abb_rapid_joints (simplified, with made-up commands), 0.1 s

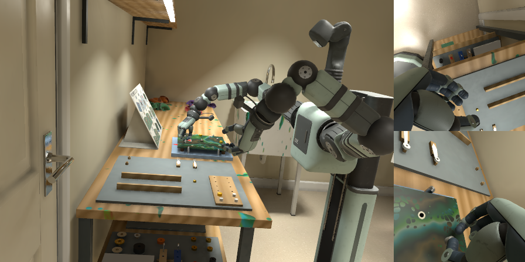R joints 125 60 42 84 34 -29 -97, 554 -355 58, 2 1 -100, 73 68 2, 4, tips 15 27 91, 15 48 92, 5 38 53, -9 36 47. L joints 145 72 68 93 85 -38 66, 473 334 268, 56 -79 -24, 14 -19 97, 25, tips 12 -21 105, 18 -58 106, 4 -58 106, -10 -58 102. Torso joints 622. Base. Camera 622 1200 500, -8 -97 -24, -99 6 9
T_ROB_R: MoveAbsJ [124.9,59.6,41.9,83.6,34.3,-28.7,-96.8], v10, fine, tool0;
T_ROB_R: g_MoveTo 3.6;
T_ROB_R: Set_thumb [15.3,26.6,90.7];
T_ROB_R: Set_index [15.4,47.8,91.9];
T_ROB_R: Set_middle [5.4,37.8,52.8];
T_ROB_R: Set_ring [-9.0,36.0,46.9];
T_ROB_L: MoveAbsJ [145.4,72.3,67.7,92.6,84.5,-38.2,65.6], v10, fine, tool0;
T_ROB_L: g_MoveTo 24.9;
T_ROB_L: Set_thumb [12.1,-20.5,104.6];
T_ROB_L: Set_index [17.9,-58.0,105.5];
T_ROB_L: Set_middle [3.8,-58.0,105.7];
T_ROB_L: Set_ring [-10.2,-58.4,102.4];
Set_torso [622.3];
Set_base [0.0,0.0,0.0];

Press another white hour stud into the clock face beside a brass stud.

T_ROB_R: MoveAbsJ [129.3,59.6,42.8,89.2,37.4,-26.3,-93.1], v300, fine, tool0;
T_ROB_R: g_MoveTo 6.3;
T_ROB_R: Set_thumb [15.2,25.4,90.6];
T_ROB_R: Set_index [15.4,51.8,91.9];
T_ROB_R: Set_middle [5.4,36.7,55.8];
T_ROB_R: Set_ring [-9.0,35.0,49.9];
T_ROB_L: Set_thumb [12.2,-20.3,104.6];
T_ROB_L: Set_index [18.4,-57.6,105.5];
T_ROB_L: Set_middle [3.8,-58.0,105.6];
Set_base [0.0,-0.1,0.0];
